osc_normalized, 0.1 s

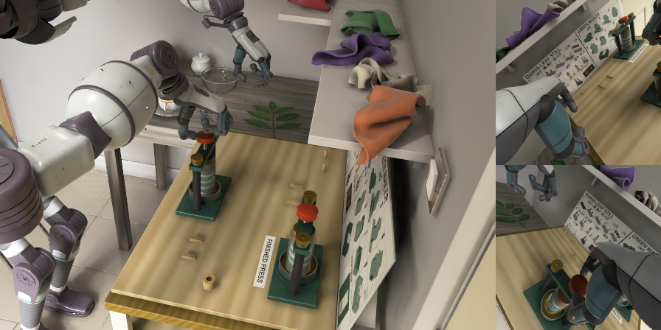R 625 29 212, -1 1 -100, 89 45 0, 25, tips 24 27 134, 25 89 136, 8 56 87. L 671 345 231, 1 -1 -100, -95 32 -1, 21, tips 25 -29 133, 25 -87 135, 9 -55 92. Base. Camera 935 -907 841, -16 80 -58, 97 24 6

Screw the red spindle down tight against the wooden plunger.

[0.000, 0.000, 0.000, 0.000, 0.000, 0.000, 0.51, -0.013, -0.004, -0.002, 0.011, 0.006, -0.003, 0.000, 0.000, 0.000, 0.000, 0.000, 0.000, 0.000, 0.000, 0.000, 0.65, 0.000, 0.000, 0.000, 0.000, 0.000, 0.000, 0.000, 0.000, 0.000, 0.000, 0.000, 0.000]
